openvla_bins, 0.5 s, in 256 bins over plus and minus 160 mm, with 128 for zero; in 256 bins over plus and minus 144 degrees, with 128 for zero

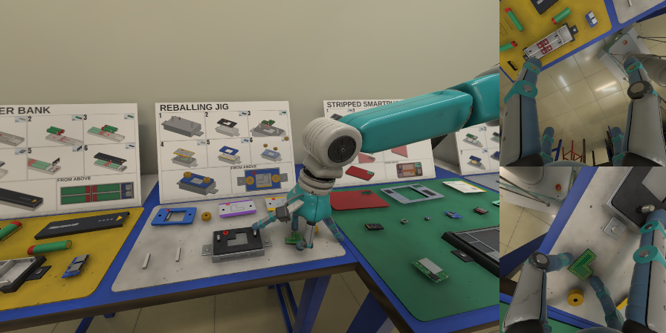R 104 150 363, -11 89 44, 5 -44 90, 35, tips 0 -25 123, 93 0 111, 0 23 122, -92 0 112. L -394 7 85, 0 90 44, 89 -21 41, 126, tips 0 73 123, 73 0 123, 0 -73 123, -73 0 123. Base. Camera 314, 0 -90 -45

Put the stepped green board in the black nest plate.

129 127 127 128 128 128 35 128 132 128 129 128 127 128 124 128 128 128 128 128 128 128 128 128 128 255 128 128 128 128 128 128 128 128 128 128 128 128 128 128 128
